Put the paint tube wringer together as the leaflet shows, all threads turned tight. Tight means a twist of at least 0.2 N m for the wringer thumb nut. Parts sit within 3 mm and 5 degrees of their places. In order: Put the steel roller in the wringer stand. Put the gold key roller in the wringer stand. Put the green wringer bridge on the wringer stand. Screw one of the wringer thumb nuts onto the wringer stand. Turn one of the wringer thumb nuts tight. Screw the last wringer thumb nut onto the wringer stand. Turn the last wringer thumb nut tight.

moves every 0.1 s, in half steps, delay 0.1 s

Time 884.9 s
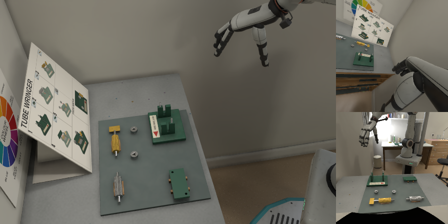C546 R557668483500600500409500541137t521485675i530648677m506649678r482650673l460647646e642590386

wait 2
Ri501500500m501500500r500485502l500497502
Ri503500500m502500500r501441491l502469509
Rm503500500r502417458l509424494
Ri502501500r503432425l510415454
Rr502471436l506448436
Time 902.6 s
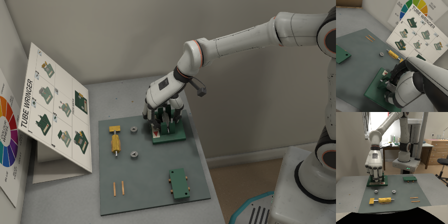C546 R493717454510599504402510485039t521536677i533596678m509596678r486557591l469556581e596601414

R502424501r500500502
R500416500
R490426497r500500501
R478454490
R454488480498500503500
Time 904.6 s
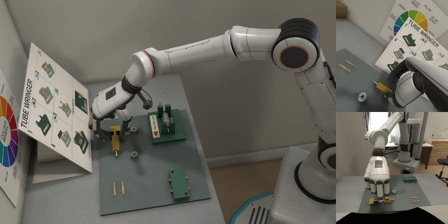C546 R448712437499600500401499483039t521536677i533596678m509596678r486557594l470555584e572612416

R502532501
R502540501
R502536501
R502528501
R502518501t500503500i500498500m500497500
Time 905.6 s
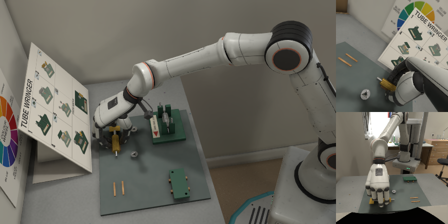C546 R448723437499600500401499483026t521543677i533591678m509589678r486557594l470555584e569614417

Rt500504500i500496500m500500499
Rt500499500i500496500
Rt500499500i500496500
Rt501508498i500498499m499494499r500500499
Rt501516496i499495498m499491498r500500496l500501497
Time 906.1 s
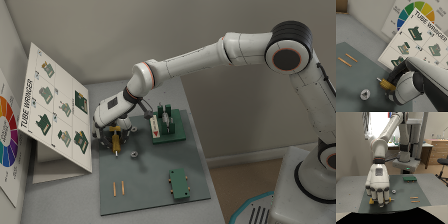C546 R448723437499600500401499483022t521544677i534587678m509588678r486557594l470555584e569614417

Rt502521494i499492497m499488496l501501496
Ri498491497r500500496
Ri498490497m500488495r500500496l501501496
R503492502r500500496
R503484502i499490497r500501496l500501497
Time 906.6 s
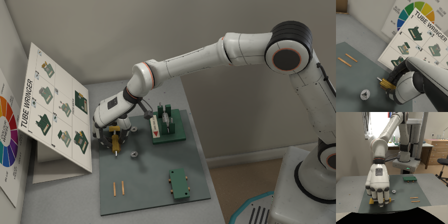C546 R448723437499600500401499483019t521548676i533587678m509587679r486557587l470557579e569614417

R504468500500502500500m499487495r500501496l500501497
R510450503500506500500
R525438509497524501500r499501496l500501497
R543434518497542501500
R549438519500548500500
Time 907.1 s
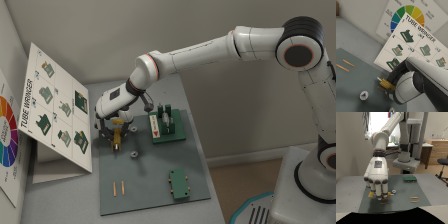C546 R452712439499600499400499496018t522547677i534587678m509586678r486558582l469559574e574610415

R547446518500546500500t501519494m499489495r500502498l500501499
R547450518499546497500
R546454517499546497500
R542458515501546498500
R539462516501546498500
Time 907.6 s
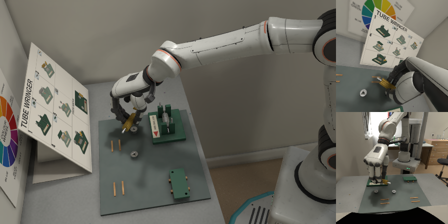C546 R464699443498600497408499540018t522547677i534587678m509586678r486560580l469560573e590602409

R538468515501550498500
R536474514500554500500
R532480512500558500500
R530488512500566500500
R526496510500574500500
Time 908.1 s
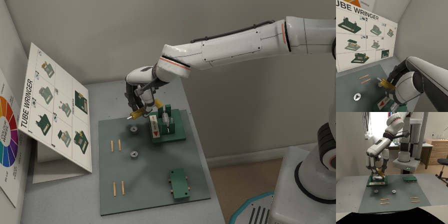C546 R474693447495600497440499580018t522547677i534587678m509586678r486560580l469560573e598600405

R527500509501576498500
R527502509501578498500
R527502509500578500500
R527502509500578500500
R526502510500578500500
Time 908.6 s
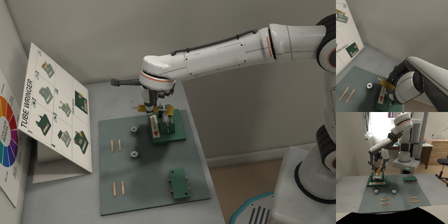C546 R481693450491600501509500600018t522547677i534587678m509586678r486560580l469560573e589602403

R526502508500576500500t500518494i499491497m499488494r499501499
R527504509500578500500
R527504509500578500500
R526504510499576497500
R526502508499576497500
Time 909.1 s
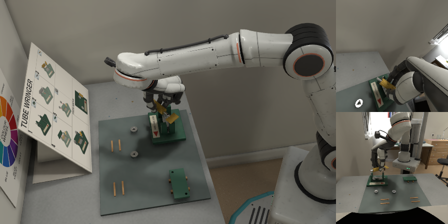C546 R488694452491599508574501568018t521546677i534586677m508585678r485561579l469560573e574609406

R523504508500572500500
R521506507500562500500
R517518507500544500500
R510528503500526500500
R506520501498512499500
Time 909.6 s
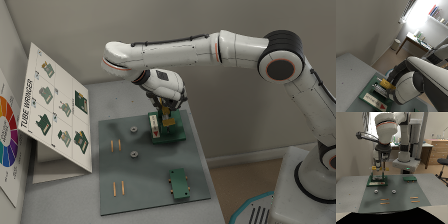C546 R493697454496599512598501520018t521546677i534586677m508585678r485561579l469560573e563617412

hold
R503496499
hold
hold
hold
R503506502501498498500
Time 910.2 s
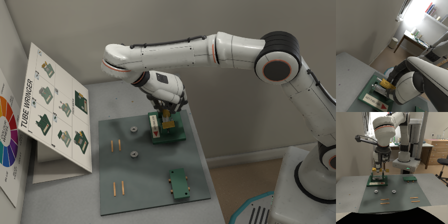C546 R493699454497599511599501516018t521546677i534586677m508585678r485561579l469560573e562619413

R502514504503496499500
R501516503
R502514501
R504512500
R504508500
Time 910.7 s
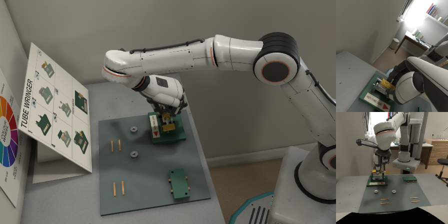C546 R493704455498599513598500518018t521546677i534586677m508585678r485561579l469560573e561619413

R503504499
R502502501
R503502499497500501500
R502500497496500500500
R504500498492500498500
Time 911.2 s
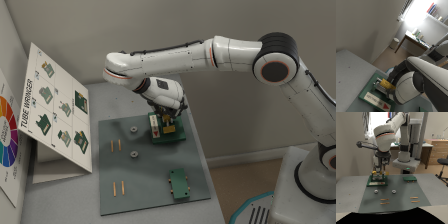C546 R493706454498599511598500518018t521546677i534586677m508585678r485561579l469560573e561619413

R502502501488500497500
R502504504487500499500
R501504505487500499500
R501504505
R501504503498500499500
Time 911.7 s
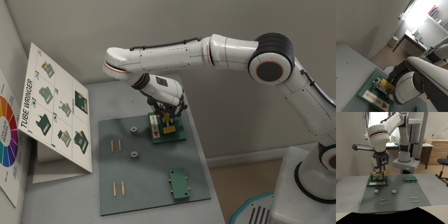C546 R493707455499600501598501518018t521546677i534586677m508585678r485561579l469560573e559621416

R502502501
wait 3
Rt499519494i498493498m500489495r500501500
hold
hold
R503504499
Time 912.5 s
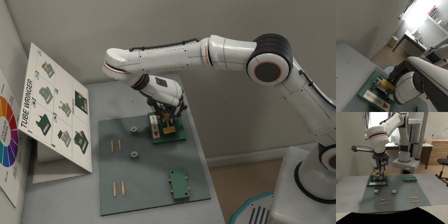C546 R493708455500600501598500518018t521546677i533586678m509585678r485561579l469560573e559622416

R503514499
R502514501
R502510501t500515496i499495498m500491496
Rt500505499i500498500m500497499
Rt500499500i500501500m500501500
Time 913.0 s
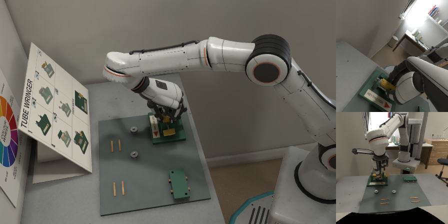C546 R493711455500600501598500518018t521546677i533586678m509585678r485561580l469560573e558623416

Rt500499500i500501500
R503498499500502500500t500498500i500502500m500502500
Rt500498500i500502500m500502500
Rt500495500i500506500m500506500r500499502l500499502
R502500501t500493500i500507500m500508500r500500505l500500504
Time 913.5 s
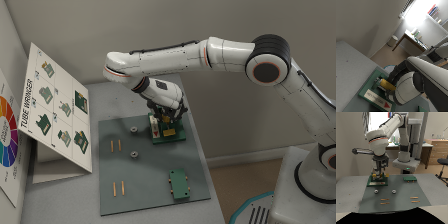C546 R493711455500600501599500517025t521543677i533589678m509589678r485561580l469560573e558623416

Rr500498505l501498505
Rr501495506l502497508
R503494499i501501500r500497506l501496505
R503476499r500498505l501498504
R502454501l500500503
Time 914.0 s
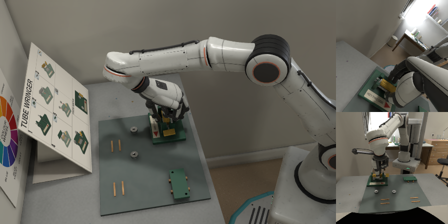C546 R493711455500600501599500517038t521537677i534596678m509596678r486556589l469556582e558623416

R503434499499498502500r500500503
R503428495500494500500t501498500i500502500m500503500
R505446482500476500500i500503500r500501502l501500501
R506472469500456500500
R511488458501438498500t500495500i500505500m500505500r500501501
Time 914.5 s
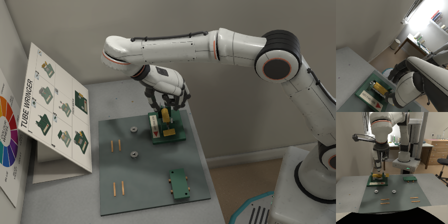C546 R493696452499600500595501530043t521535677i534598678m509599678r486557593l470556585e562618414

R512492451501428498500t500498500i500502500m500502500
R511494449500426500500t500493500i500506500m500506500
R511496449500426500500t500498500i500502500m500501500
R512500447500424500500t500494500i500506500m500506500
R513504450500426500500t500498500i500501500m500501500
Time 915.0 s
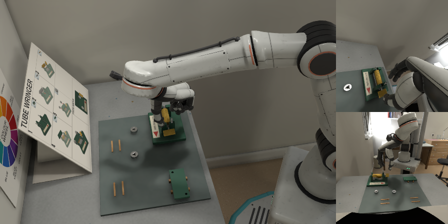C546 R496695439500600500555500583054t521529677i534604678m509604678r486557594l470556585e580606403

R513510450500426500500t500496500i500504500m500504500
R513514450499426502500
R513516450499426502500
R514518451499426502500
R512518451499426502500
